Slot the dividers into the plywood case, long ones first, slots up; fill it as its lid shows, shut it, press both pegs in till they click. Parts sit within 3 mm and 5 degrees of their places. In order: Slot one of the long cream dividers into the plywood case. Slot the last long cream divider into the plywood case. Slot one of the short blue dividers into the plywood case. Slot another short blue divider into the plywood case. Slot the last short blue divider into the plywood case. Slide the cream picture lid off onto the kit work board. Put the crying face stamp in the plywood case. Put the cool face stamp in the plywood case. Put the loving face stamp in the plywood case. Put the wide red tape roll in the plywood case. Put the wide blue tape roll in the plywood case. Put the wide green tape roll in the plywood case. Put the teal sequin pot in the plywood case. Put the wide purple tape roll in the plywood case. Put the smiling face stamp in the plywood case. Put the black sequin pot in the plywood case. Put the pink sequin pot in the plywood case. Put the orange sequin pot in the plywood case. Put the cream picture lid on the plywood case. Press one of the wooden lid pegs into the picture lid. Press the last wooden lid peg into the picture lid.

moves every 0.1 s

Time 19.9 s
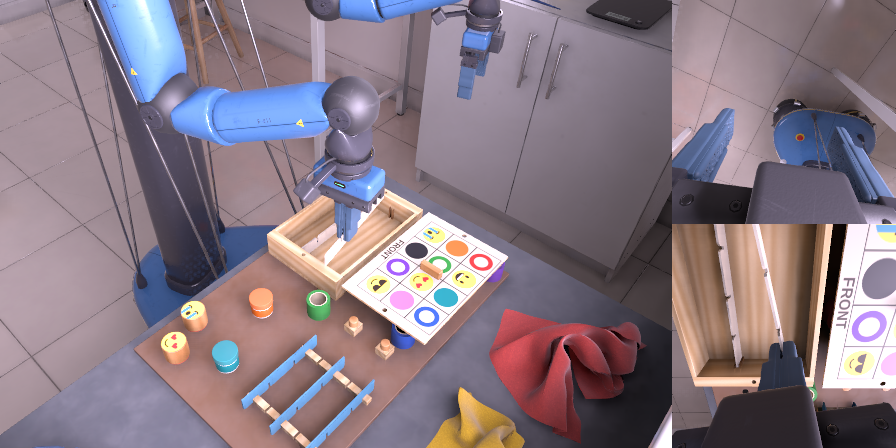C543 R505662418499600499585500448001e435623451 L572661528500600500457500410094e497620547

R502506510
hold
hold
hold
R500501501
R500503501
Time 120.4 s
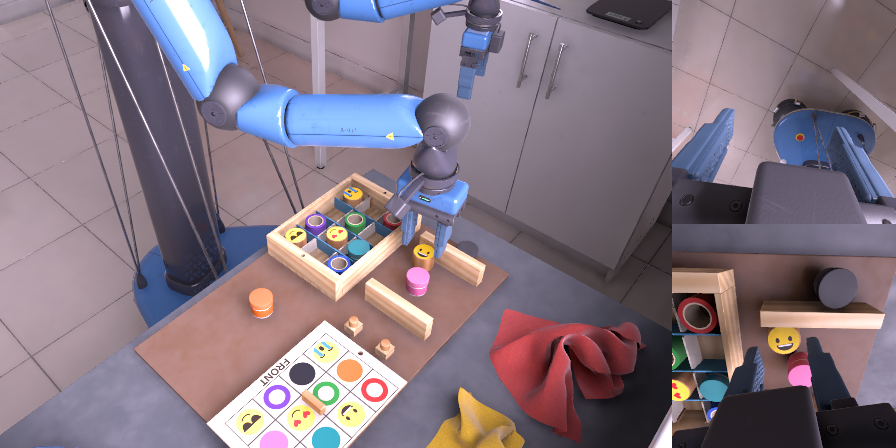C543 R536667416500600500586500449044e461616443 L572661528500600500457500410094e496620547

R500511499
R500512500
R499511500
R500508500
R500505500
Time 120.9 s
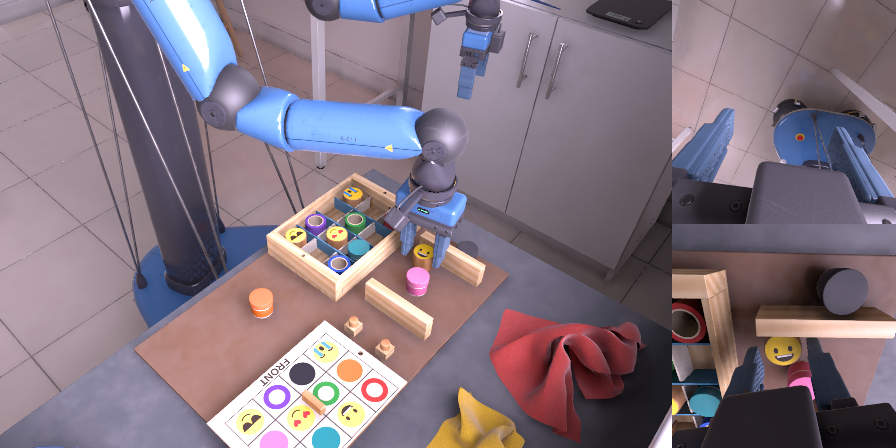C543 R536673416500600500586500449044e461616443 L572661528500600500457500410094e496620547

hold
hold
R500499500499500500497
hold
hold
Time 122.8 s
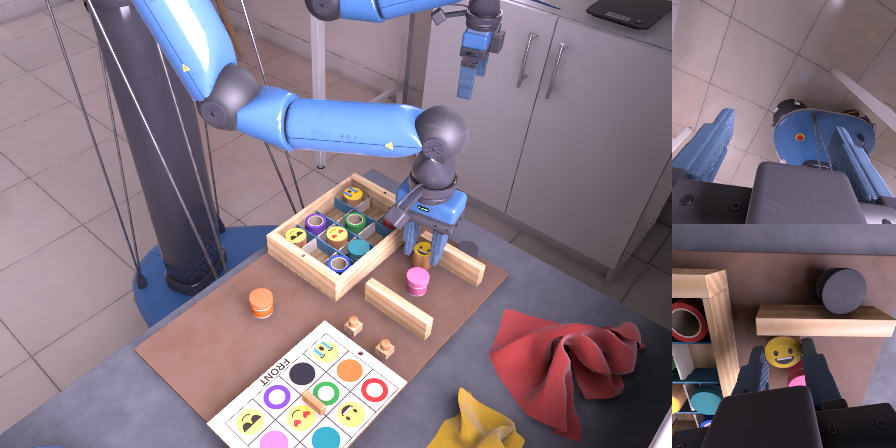C543 R536671415500600499586499449035e460616443 L572661528500600500457500410094e496620547

R500475500
R500471501500501500500
R498477502501506500500
R495487503501513501500
R491494506500523501500
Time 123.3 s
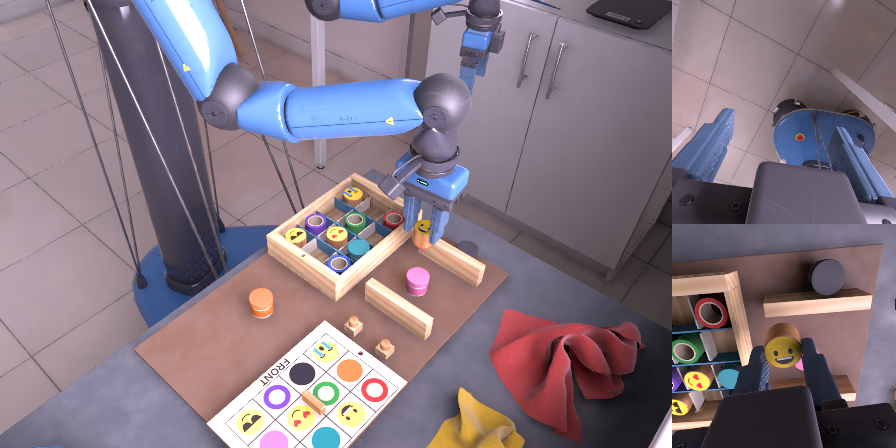C543 R535660416500600500578500437035e461616443 L572661528500600500457500410094e496620547

R488497509500533500500
R484499510500540500500
R483499511500543500500
R484499511500544500500
R484500511500544500500
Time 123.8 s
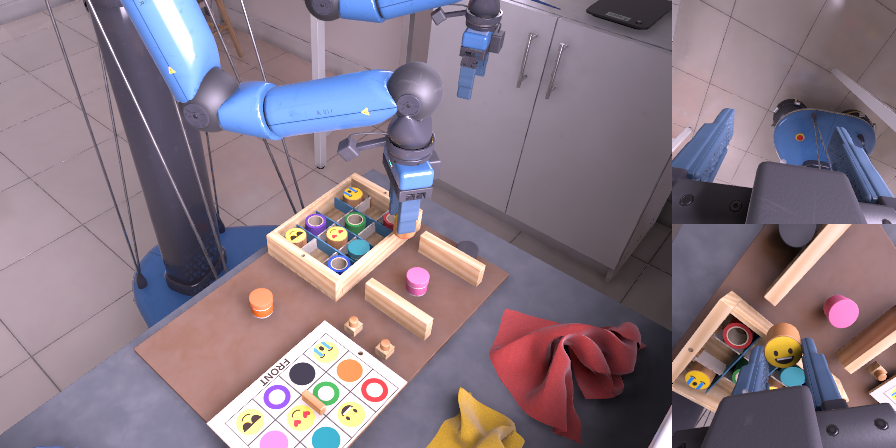C543 R526659422500600499511499401035e453619446 L572661528500600500457500410094e496620547

R484500511500544500500
R484500511500543500500
R485500510501541500500
R486501509501536500500
R490503507500526501500
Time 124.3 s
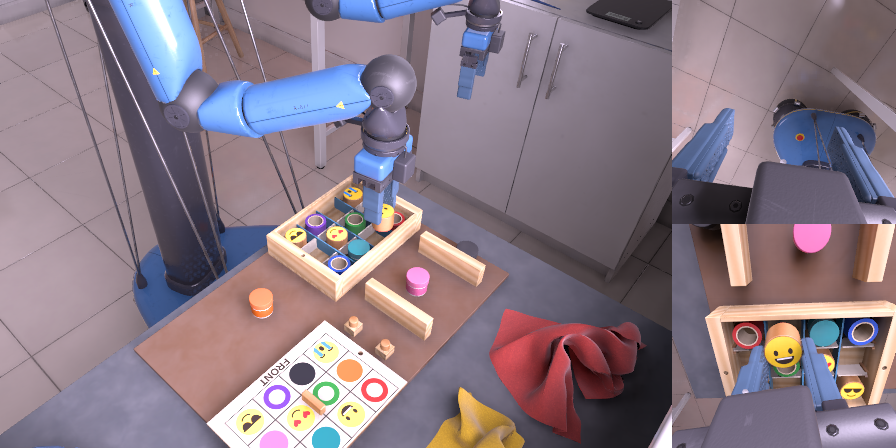C543 R518660428500600500441500419035e444621450 L572661528500600500457500410094e496620547

R494504504500516501500
R498502502500507500500
R499501500
hold
hold
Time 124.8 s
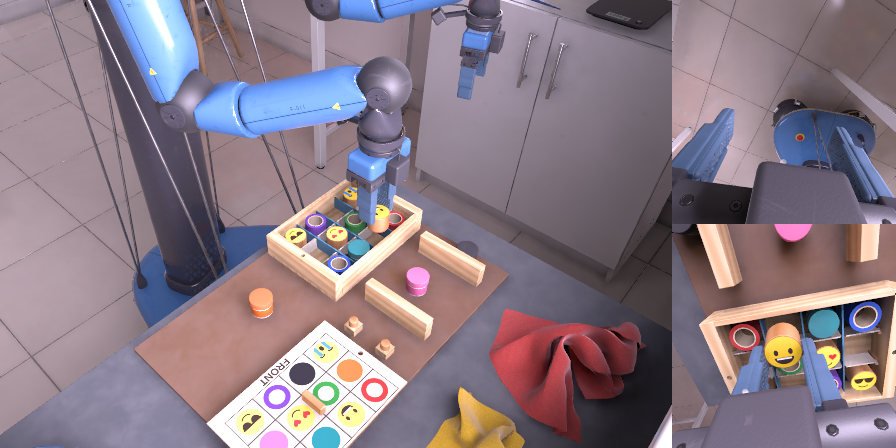C543 R517661428500600500433500425035e443622450 L572661528500600500457500410094e496620547

R500501500500501500500
R500504500
R500512500
R500518500
R500520500
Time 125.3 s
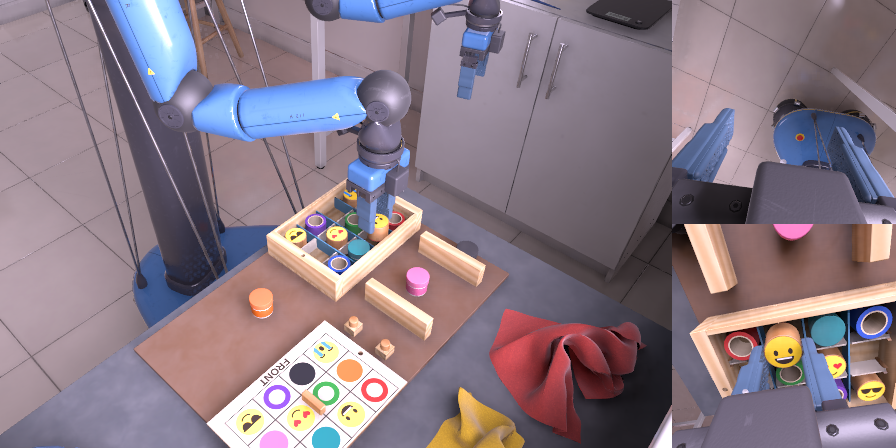C543 R517667428500600500433500426035e442622451 L572661528500600500457500410094e496620547

R500519500
R500513500
R500506500500500500503
hold
R500500500
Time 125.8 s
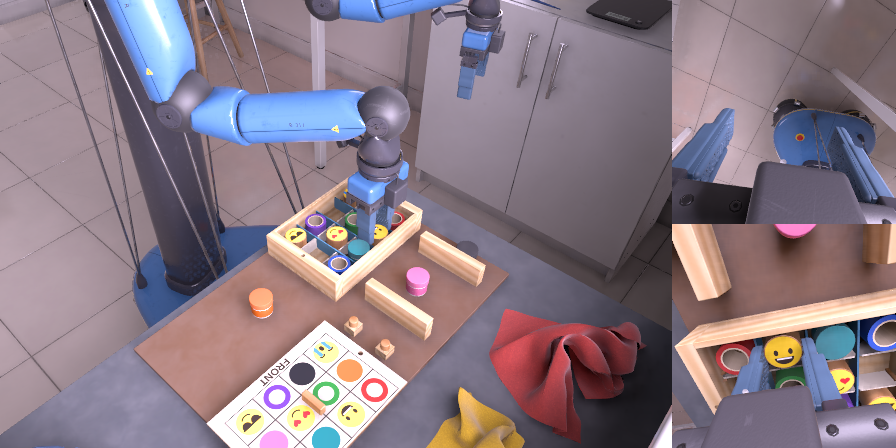C543 R517672428500600500433499426035e441622451 L572661528500600500457500410094e496620547

hold
hold
hold
hold
R500492500
R500485500500499500500
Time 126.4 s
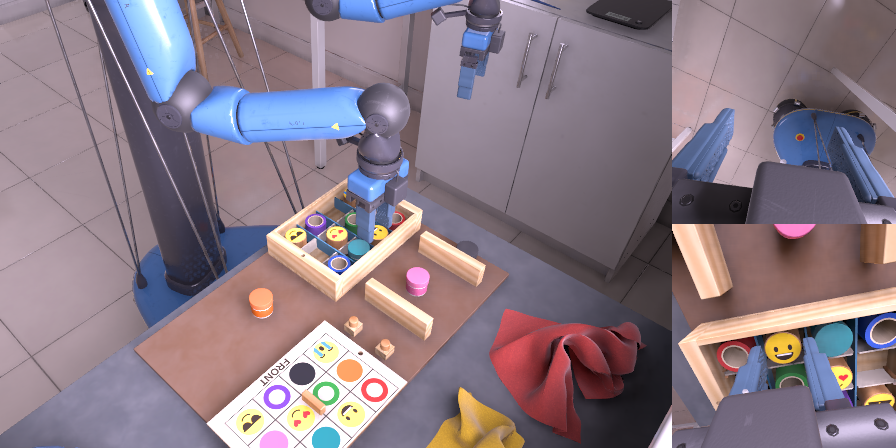C543 R517670428500600500433500426038e441622451 L572661528500600500457500410094e496620547

R505483499500494500500
R511485497500487500500
R519490495500477500500
R526496493500469500506
R531499492500464500500
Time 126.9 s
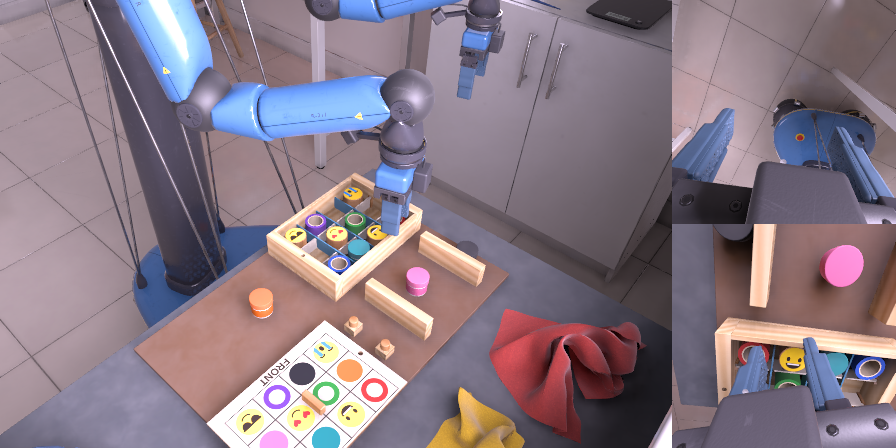C543 R527664426500600500467500406038e449620448 L572661528500600500457500410094e496620547

R532499492500462500500
R532499492500462500500
R532499492500461500500
R532499492500461499500
R531500492500462499500
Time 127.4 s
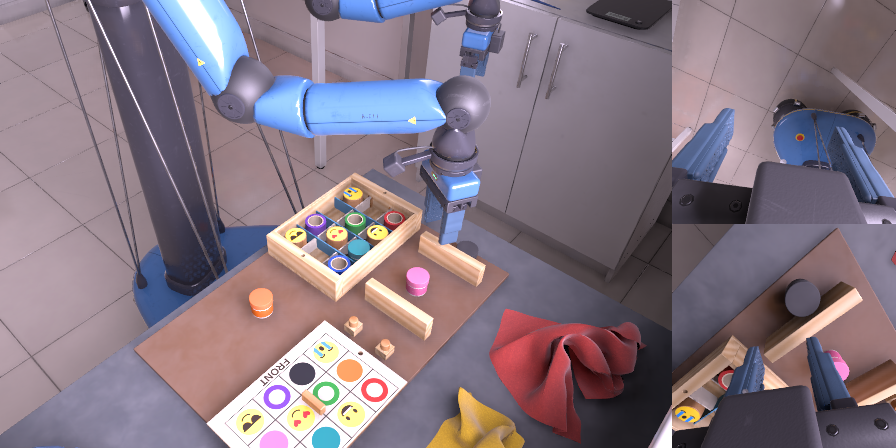C543 R544664421500600500539500408044e466613444 L572661528500600500457500410094e496620547

R529501492500465500500
R525502493500470500500
R517505496500479499500
R509507498500488499500
R503505499500495500500
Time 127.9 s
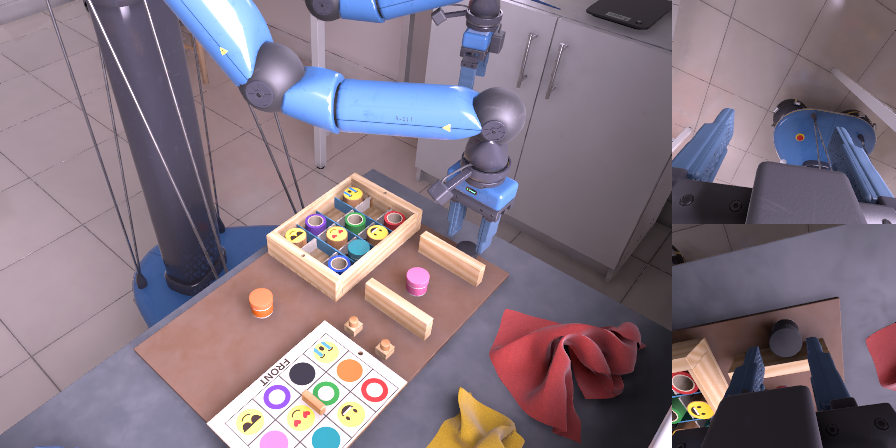C543 R554667419500600500573500432044e477606441 L572661528500600500457500410094e496620547

hold
R500500500
hold
R500501500
R500505500
R499510500
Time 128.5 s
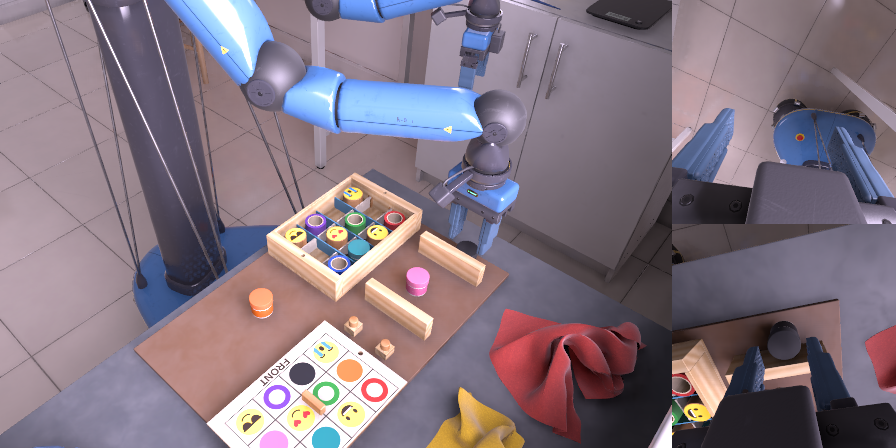C543 R555668419500600500573500432044e478606441 L572661528500600500457500410094e496620547

R499512500
R500511500
R500508500
R500504500
R500501500
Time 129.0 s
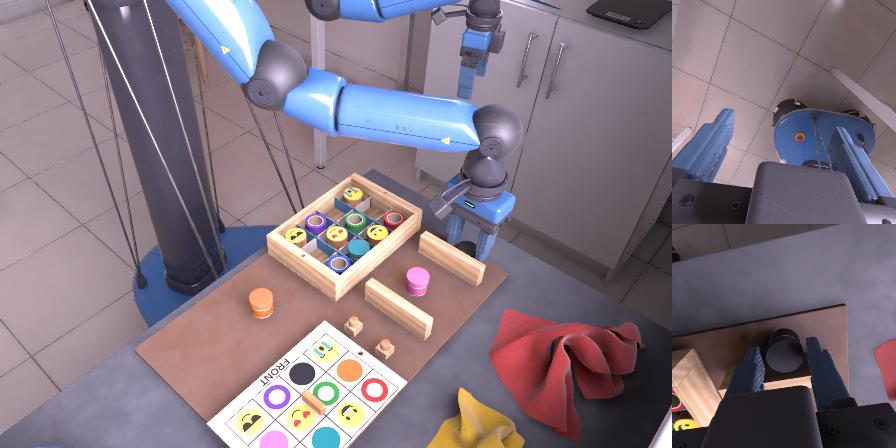C543 R554673419500600500573500432044e478606440 L572661528500600500457500410094e496620547

hold
R500500500500500499497
hold
hold
hold
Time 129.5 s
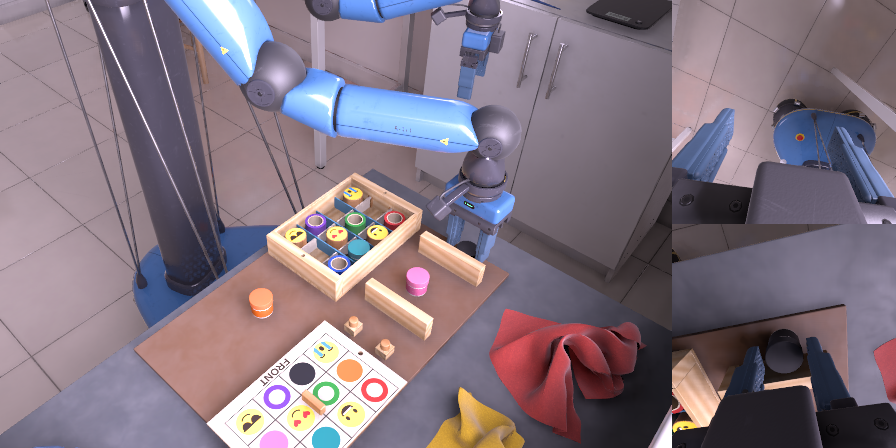C543 R555673419501600500573500432041e478606440 L572661528500600500457500410094e496620547

hold
R500500500500500500497
hold
R500499500500500500497
hold
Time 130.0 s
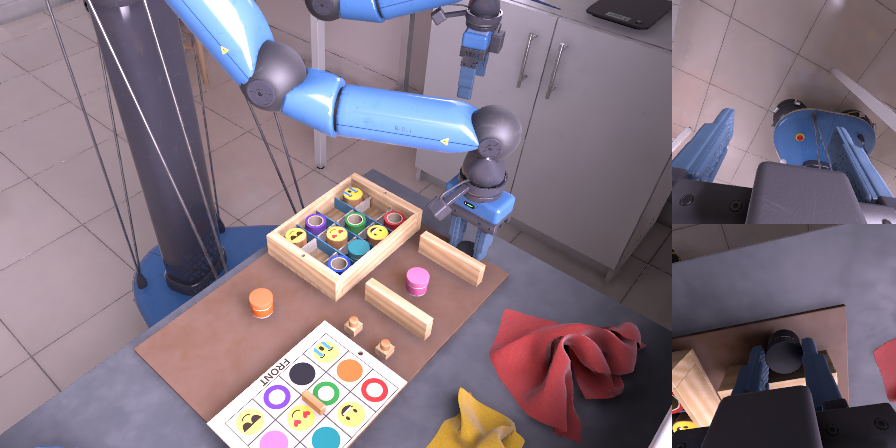C543 R555673419500600500573500432035e478606440 L572661528500600500457500410094e496620547

R500499500500500500497
hold
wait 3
R499492500
R499483500
R499475500
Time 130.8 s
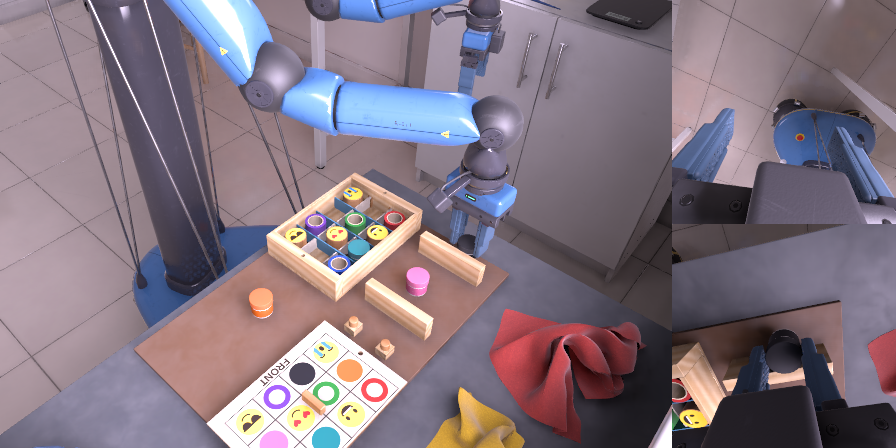C543 R554668419501600500573500432034e477606441 L572661528500600500457500410094e496620547

R499471501
R496477502500503500500
R490486505500509501500
R479493510500517501500
R470497514500524500500
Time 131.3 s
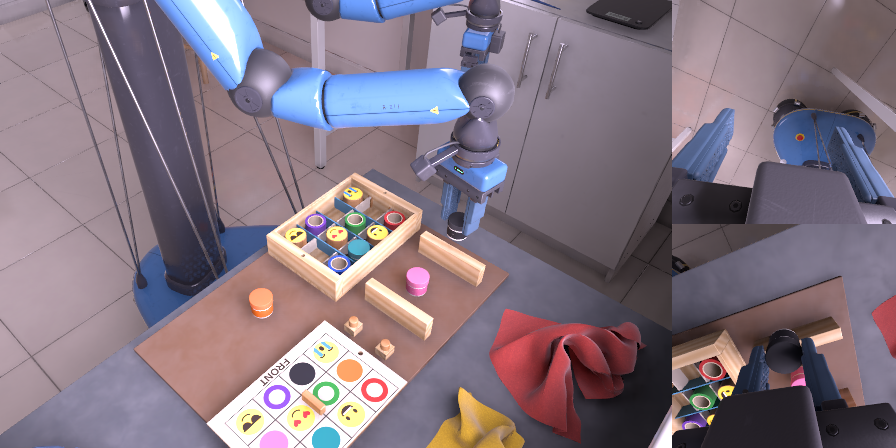C543 R550660421500600500563500422034e473610442 L572661528500600500457500410094e496620547

R464500516500529500500
R461500518500532500500
R460500519500533500500
R460500518501533501500
R460501518501533501500
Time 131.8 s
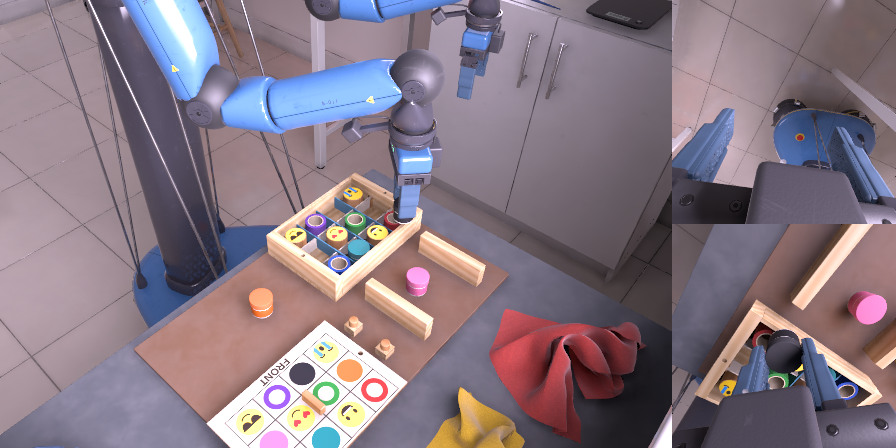C543 R526659431501600500502500400034e453619449 L572661528500600500457500410094e496620547

R460501518500533501500
R460501518500532500500
R461500518500532500500
R464500517501530501500
R469501515501526501500
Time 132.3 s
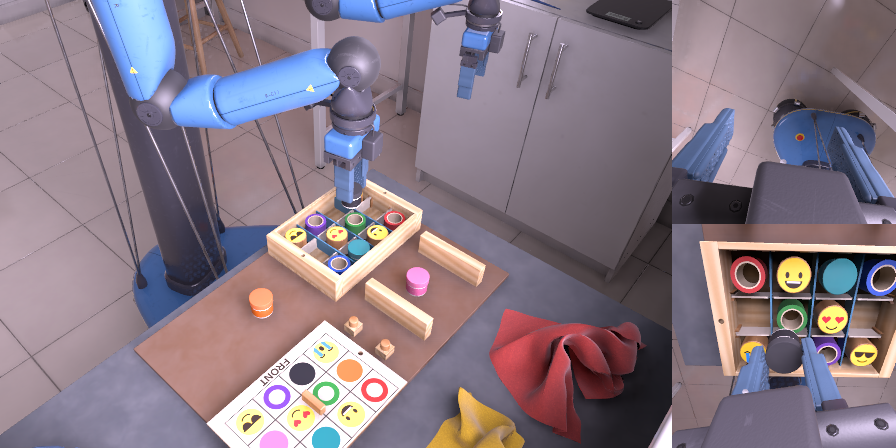C543 R505659441500600500446500416034e432623454 L572661528500600500457500410094e497620547

R477503510500519500500
R486504506500512500500
R493503503
hold
R500500500500500500500
hold
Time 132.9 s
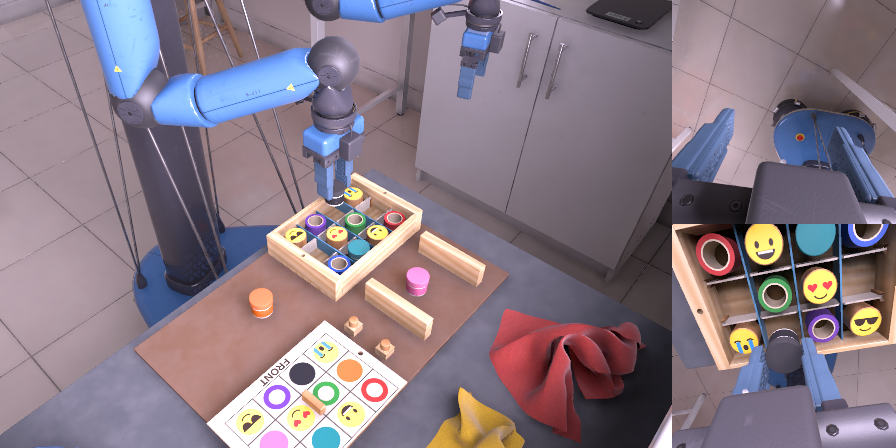C543 R500661443500600500433500426034e424623456 L572661528500600500457500410094e496620547

R500500501
R500502501
R500505501
R500511501
R500518501
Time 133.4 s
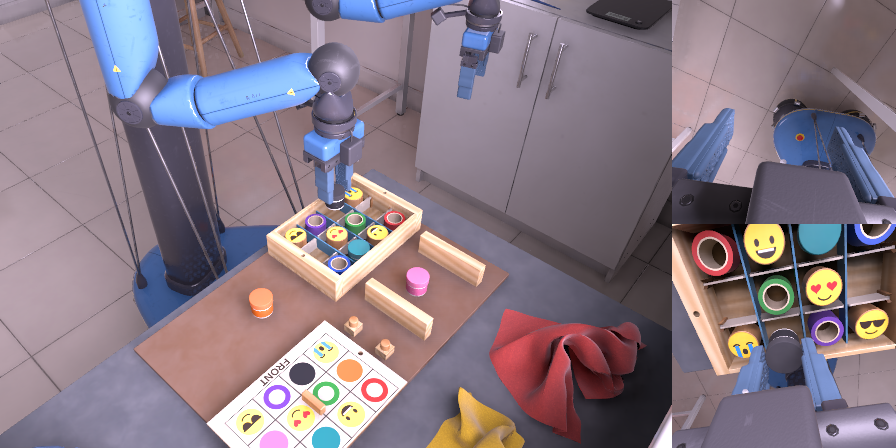C543 R500665443500600500433500425034e423623456 L572661528500600500457500410094e496620547

R500521500
R500520500500501500500
R500513500
R500506500500500500503
hold
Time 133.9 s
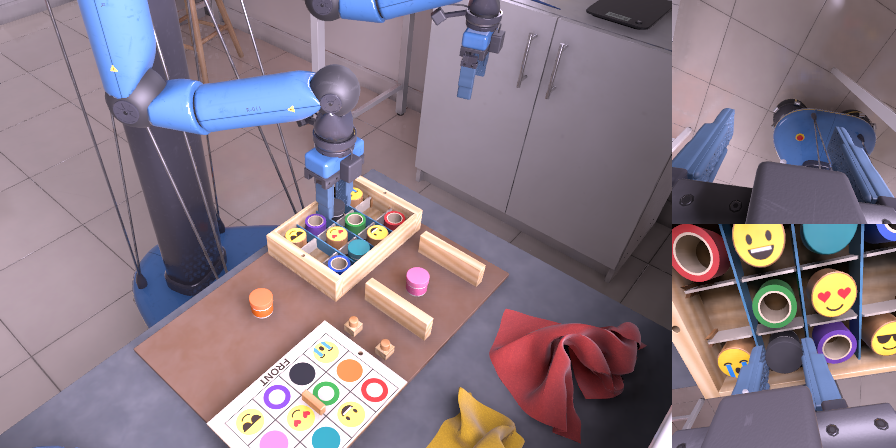C543 R500672443500600500433500426034e422623456 L572661528500600500457500410094e496620547

hold
hold
hold
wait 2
R499491500
R501483498
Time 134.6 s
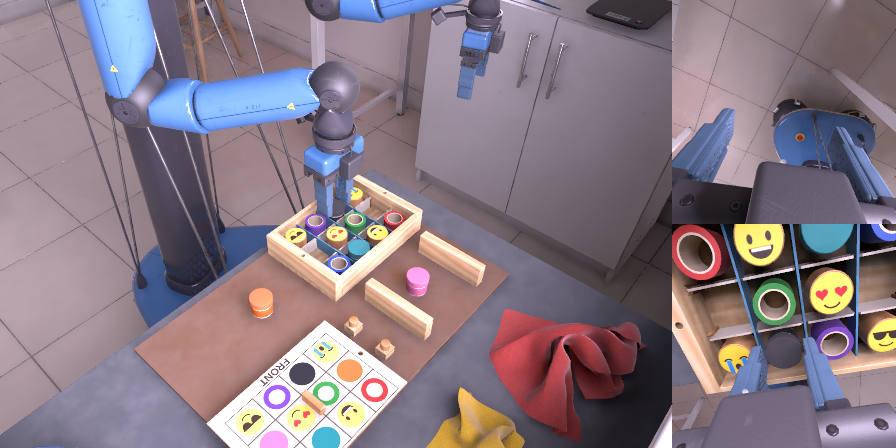C543 R500669443500600500433500426037e422623456 L572661528500600500457500410094e496620547

R508482490500498500500
R517486480500495500500
R528492466500493500500
R537497455500491500506
R541499449500490500500
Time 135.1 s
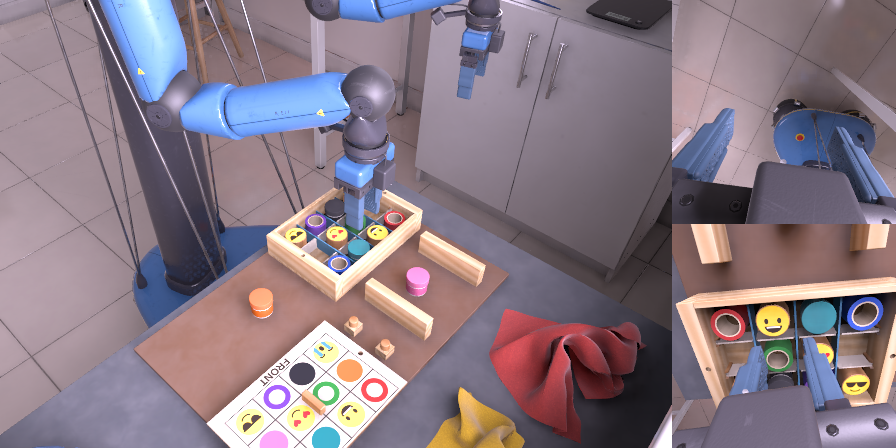C543 R512664429500600500441500419037e437623452 L572661528500600500457500410094e496620547

R541500449500489500500
R539500451499490500500
R535501457499491500500
R525505470499494500500
R514508483499496499500
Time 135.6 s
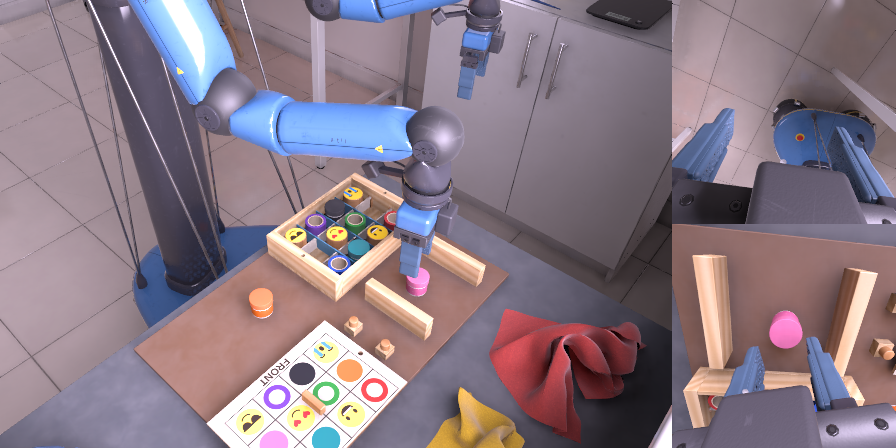C543 R532666405499600500456500410043e460616439 L572661528500600500457500410094e496620547

R505506493
hold
R500500500500500500500
hold
hold
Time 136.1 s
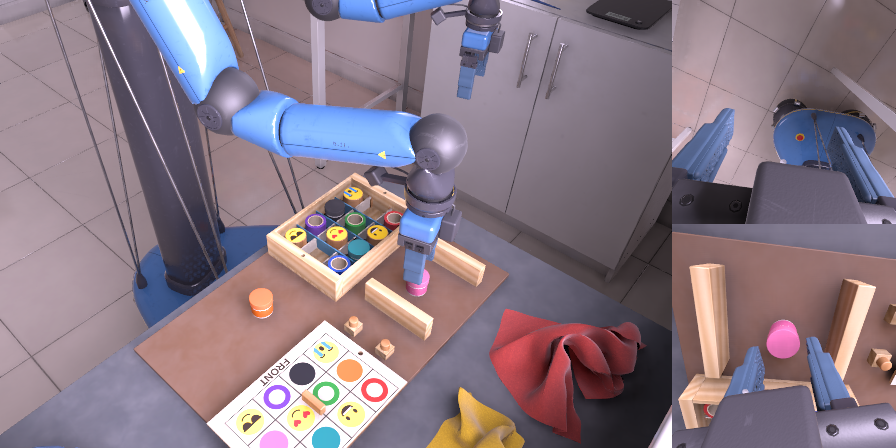C543 R533667404500600500457500410043e461615438 L572661528500600500457500410094e496620547

R500505501
R500511501
R500513501
R500511500
R500507500
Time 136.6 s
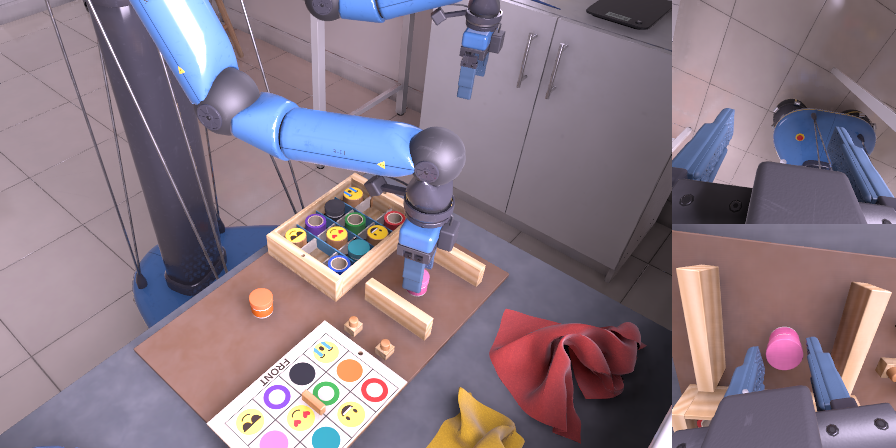C543 R533673404500600500457500410043e461615439 L572661528500600500457500410094e496620547

R500504500
R500502500
hold
hold
R500499500500500500497
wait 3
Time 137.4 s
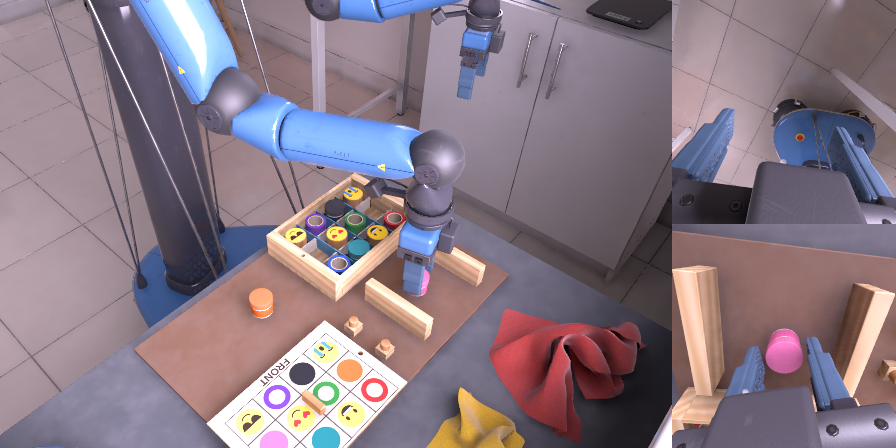C543 R533673404500600500457500410042e461615439 L572661528500600500457500410094e496620547

hold
R499500500500500500497
hold
R500500500500500500497
hold
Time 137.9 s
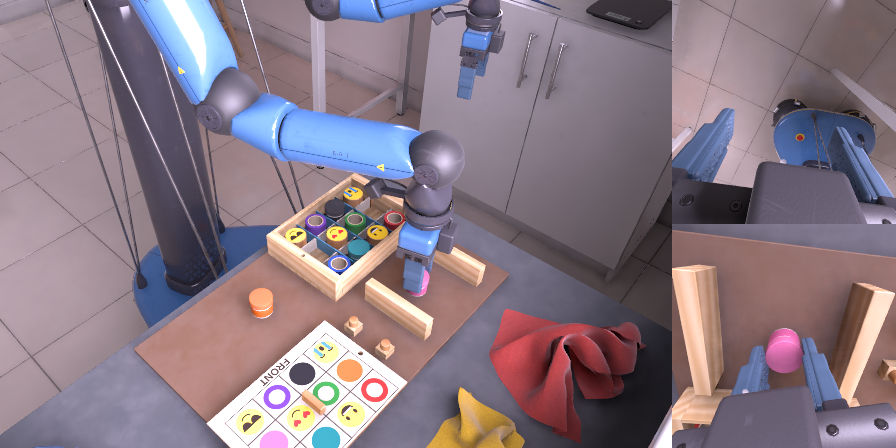C543 R533674404500600500457500410035e461615439 L572661528500600500457500410094e496620547

R500500500500500500497
hold
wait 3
R500491500
R499481501500499500500
R493471503500494500500
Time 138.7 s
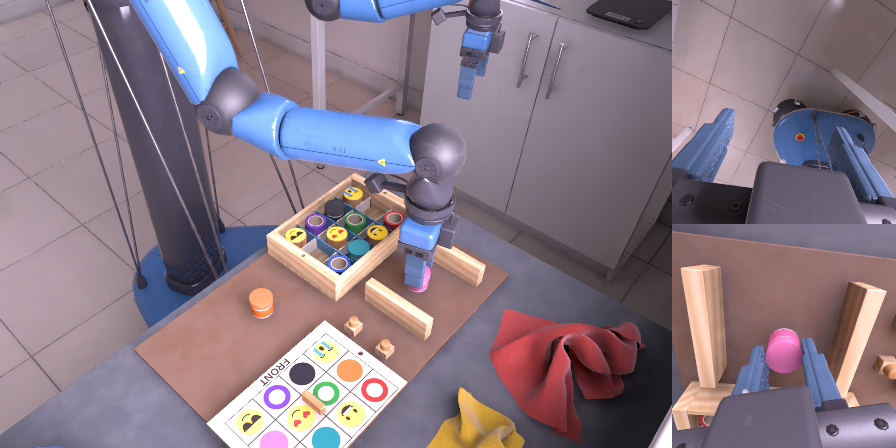C543 R533671404500600500457500410035e461615439 L572661528500600500457500410094e496620547

R484467506500486500500
R474476509500476500500
R465489512500468500500
R460497514500464500500
R459500514500462501500
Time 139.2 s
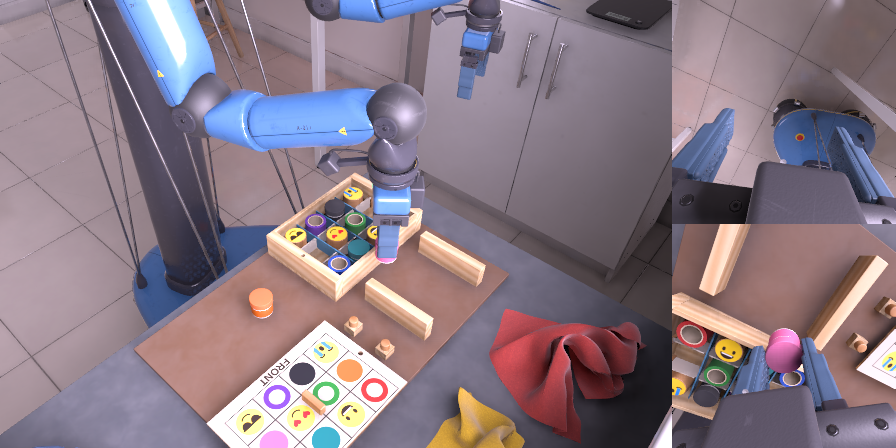C543 R518659409501600500503500400035e448620444 L572661528500600500457500410094e496620547

R460501514500462501500
R461500514500463501500
R463501513500466500500
R467501511500470500500
R476503508500478501500
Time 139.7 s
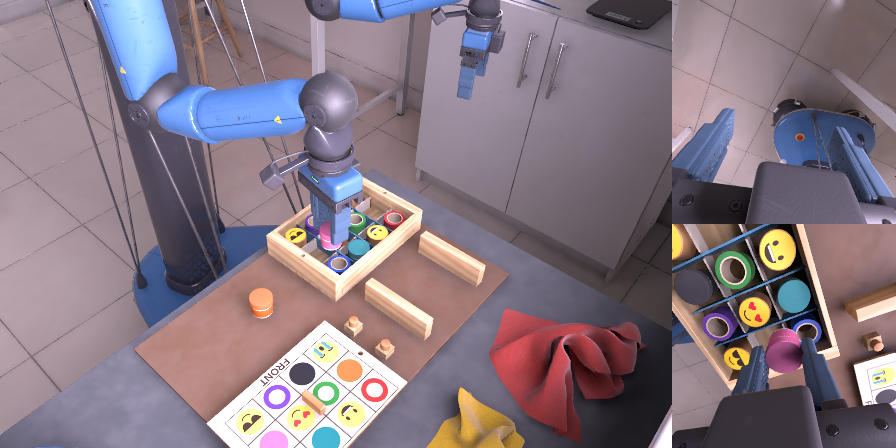C543 R497660416501600500564499424035e429623453 L572661528500600500457500410094e497620547

R485504505500486501500
R493503503500493500500
R498501501
hold
hold
R500501500
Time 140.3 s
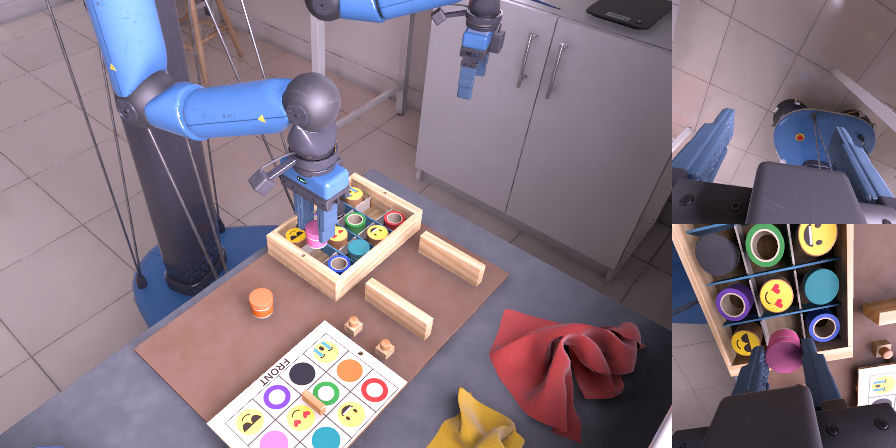C543 R493661417500600500574499433035e426624455 L572661528500600500457500410094e496620547

R500505499501500501500
R500512499
R500518500500500500500
R499521501
R499519500
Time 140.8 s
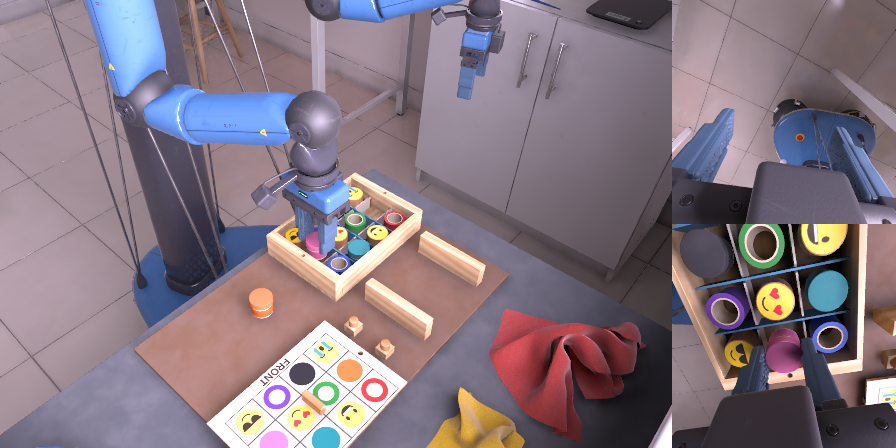C543 R493667417500600500574501433035e425623456 L572661528500600500457500410094e496620547

R500513500
R500506500500500500503
R500502500
hold
hold
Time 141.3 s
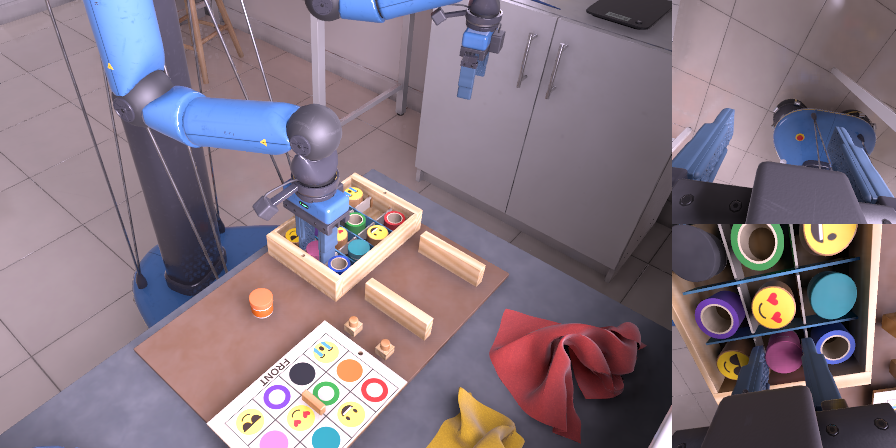C543 R493672417500600500574500433035e424623456 L572661528500600500457500410094e496620547

hold
hold
hold
R500492500
R499484499
R494482493
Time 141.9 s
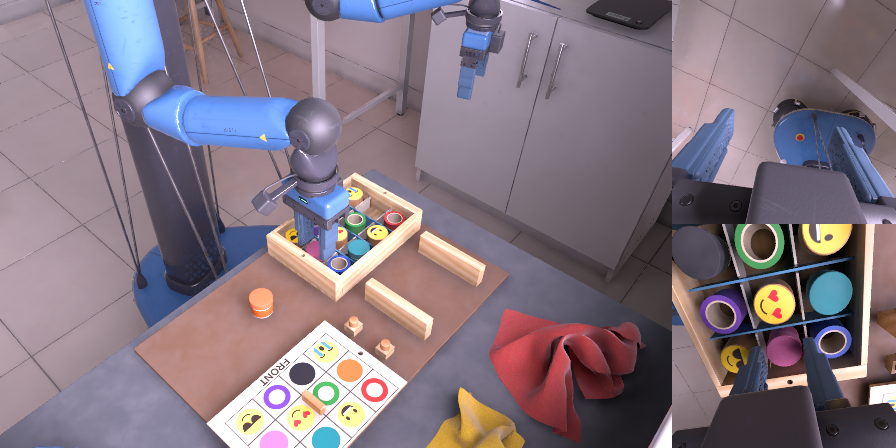C543 R493669417500600500574500433038e425623456 L572661528500600500457500410094e496620547

R486485484500501500500
R475491472
R466496462500502500506
R464500459
R468503463499502500500
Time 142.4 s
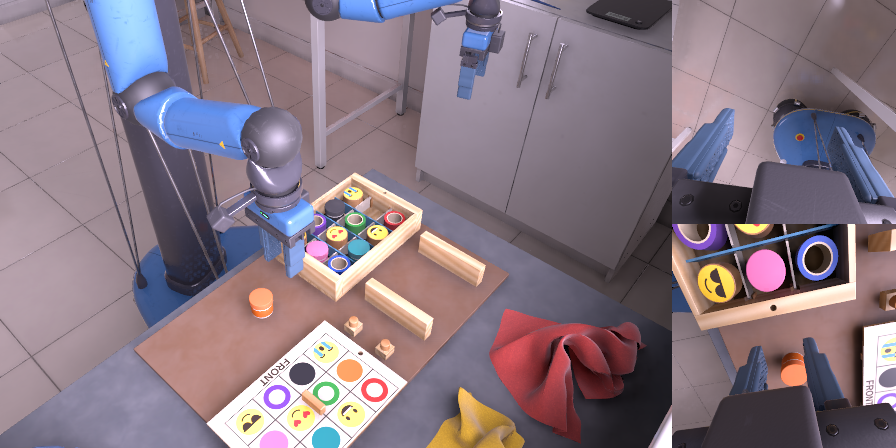C543 R479664401500600501573500431038e425623457 L572661528500600500457500410094e496620547

R477507474
R487509485
R495505493
hold
R500500500
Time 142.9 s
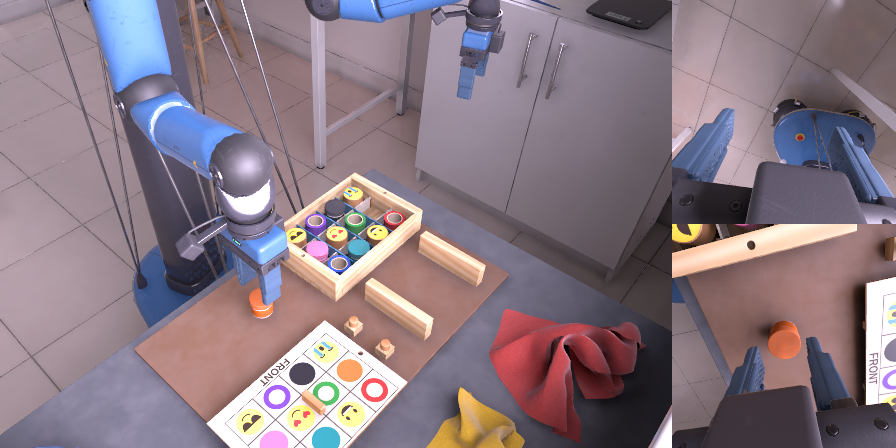C543 R472667393500600500572500430044e425623456 L572661528500600500457500410094e496620547

hold
R499501500
R499505500
R500510500
R500512500
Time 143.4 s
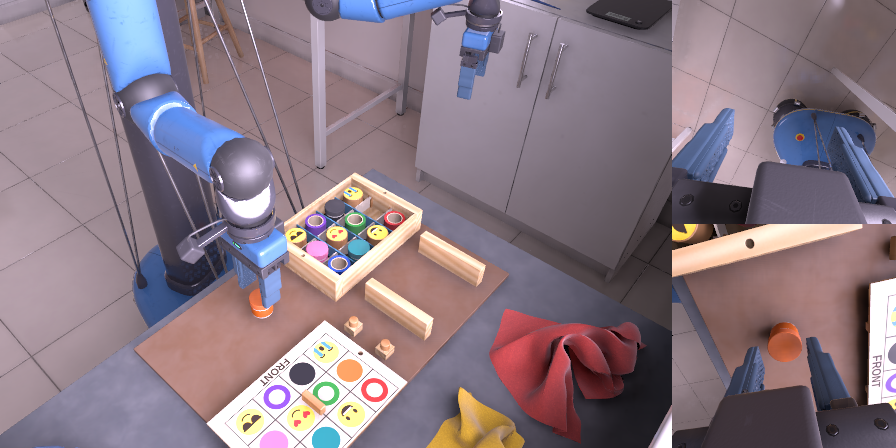C543 R472670393500600500572500430044e425623457 L572661528500600500457500410094e496620547

R500511500
R500508500
R500505500
hold
hold
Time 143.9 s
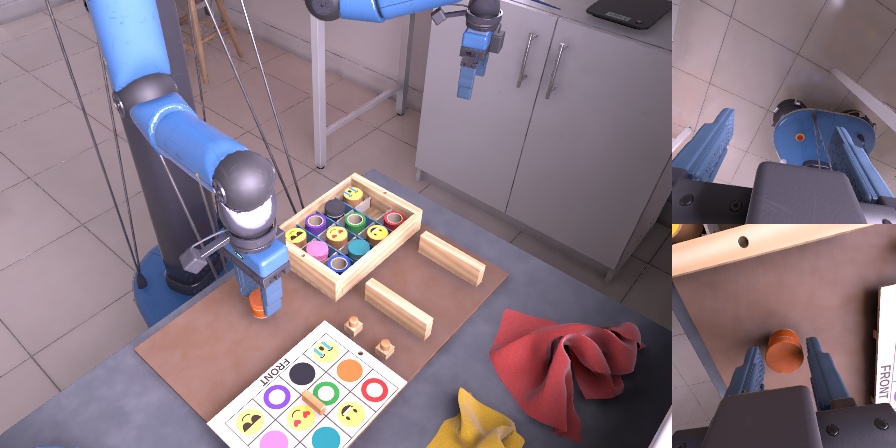C543 R472674393500600500572500430044e425623457 L572661528500600500457500410094e496620547

R500499500500500500497
hold
hold
hold
R500500500500500500497
hold
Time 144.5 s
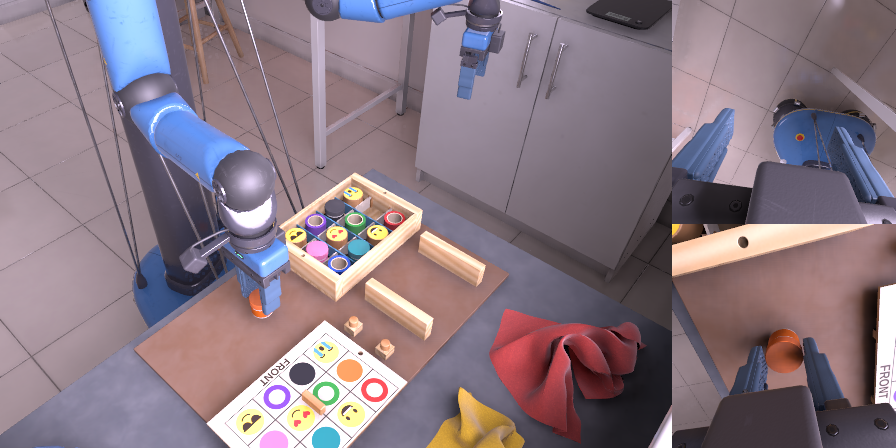C543 R472673393500600500572500430038e425623457 L572661528500600500457500410094e496620547

R500500500500500500497
hold
R499500500500500500497
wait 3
R500491501
R501480502
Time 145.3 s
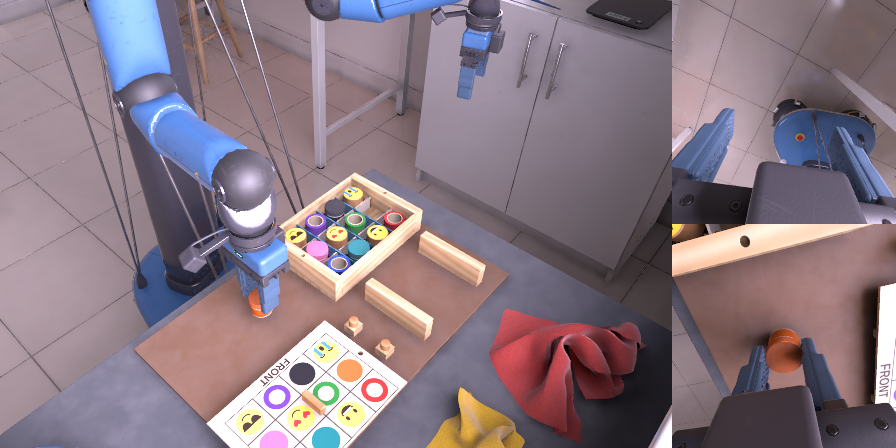C543 R472672393500600500572500430034e425623457 L572661528500600500457500410094e496620547

R509471509
R518467519
R530476533
R540490545
R545497550501501500500
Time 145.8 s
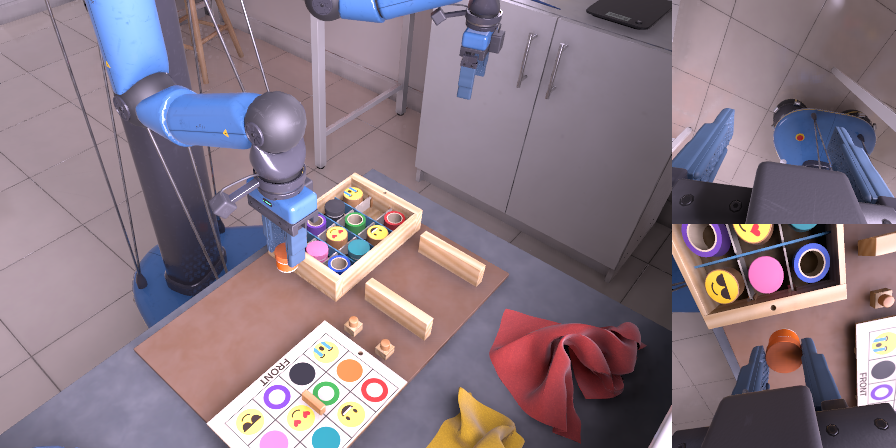C543 R484660407500600499572500430034e425624456 L572661528500600500457500410094e496620547

R546499551
R546500551
R545501551
R543501548
R538501542
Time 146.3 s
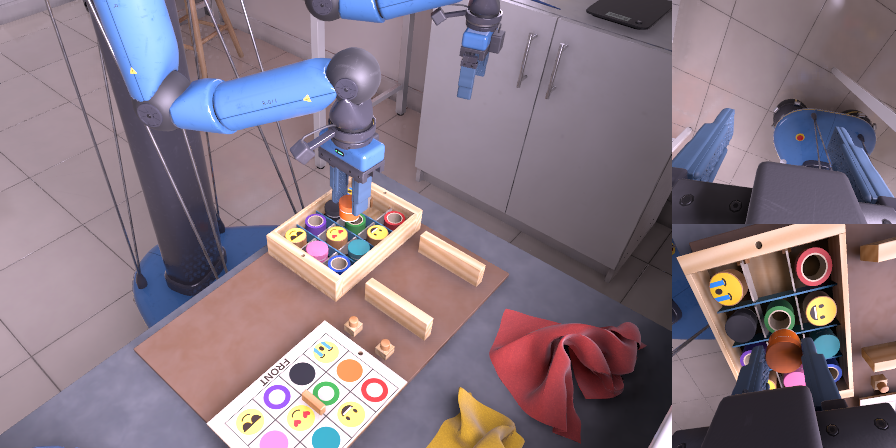C543 R508660434500600499571500430034e434623453 L572661528500600500457500410094e496620547

R528502531
R518503520
R508503510
hold
R500500500
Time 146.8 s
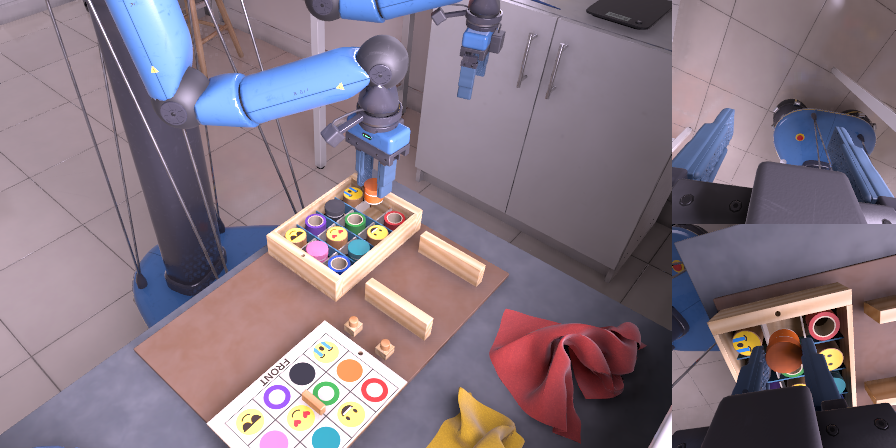C543 R517661444500600500571500430034e440622453 L572661528500600500457500410094e496620547

hold
R500500500500501500500
R500502500
R500505500
R500511500
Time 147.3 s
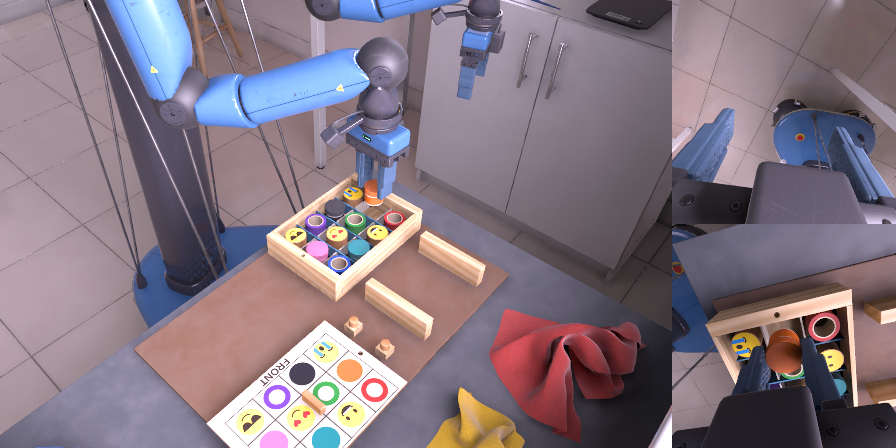C543 R517662444500600500570500429034e440622453 L572661528500600500457500410094e496620547

R500518500
R500521500
R500520500
R500513500
R500506500500500500503
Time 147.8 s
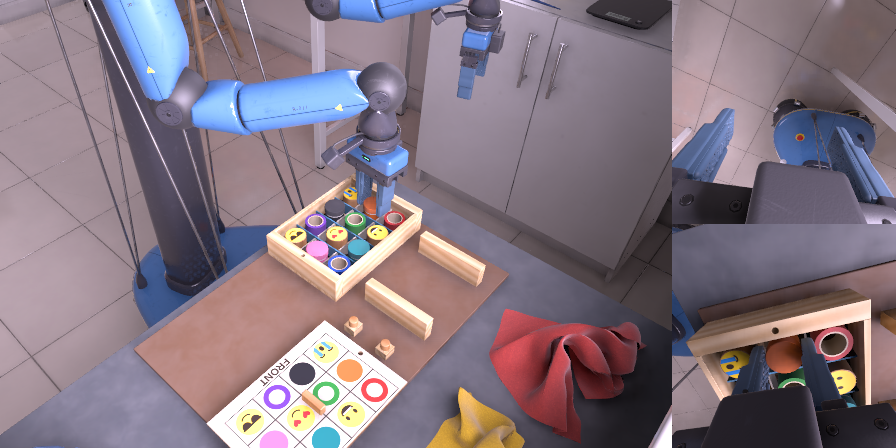C543 R517671444500600500570500429034e439623454 L572661528500600500457500410094e496620547

hold
hold
hold
hold
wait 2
R499491500
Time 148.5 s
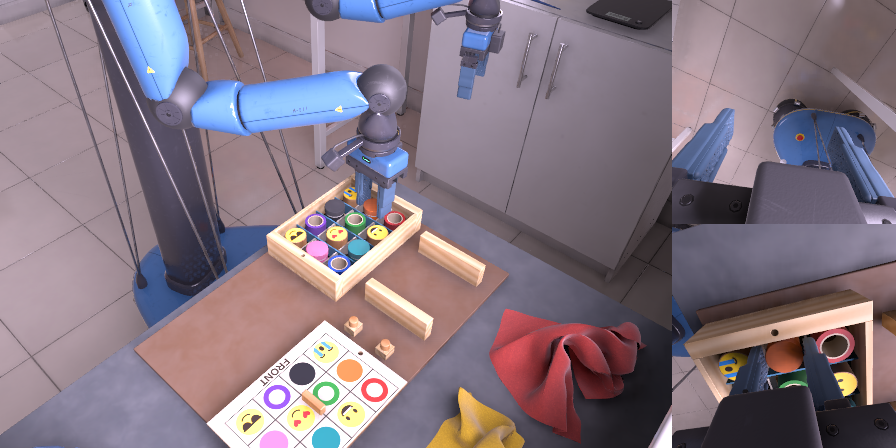C543 R517672444500600500570500429037e439623454 L572661528500600500457500410094e496620547

R499483498
R497482489500505500500
R494486477500511500497
R490492462500518500500
R487497451500523500500
